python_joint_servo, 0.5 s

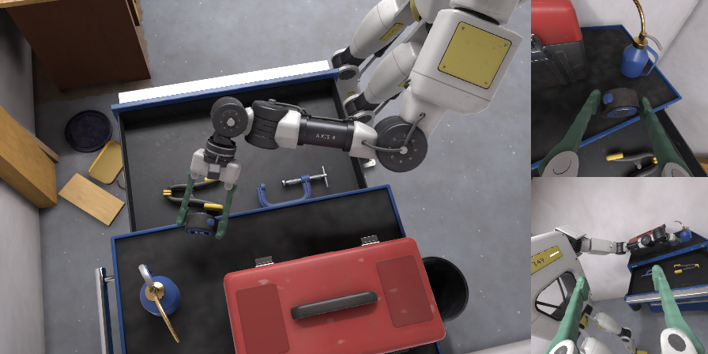R joints 78 47 -54 95 -56 56 -113, 476 -118 446, -32 94 -10, 91 27 -31, 124. L joints 52 39 -40 84 13 -89 -108, 675 572 188, 39 68 -62, 87 -50 0, 75. Torso joints 558. Camera 633 893 1256, -10 -35 -93, -98 20 3
right.servo_j([1.362, 0.818, -0.935, 1.657, -0.973, 0.974, -1.966])
right.gripper.move(0.124)
left.servo_j([0.910, 0.688, -0.699, 1.458, 0.219, -1.548, -1.893])
left.gripper.move(0.075)
torso.move(0.558)

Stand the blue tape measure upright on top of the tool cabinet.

right.servo_j([1.362, 0.818, -0.937, 1.656, -0.974, 0.975, -1.968])
left.servo_j([0.731, 0.731, -0.526, 1.516, 0.277, -1.410, -2.047])
left.gripper.move(0.065)
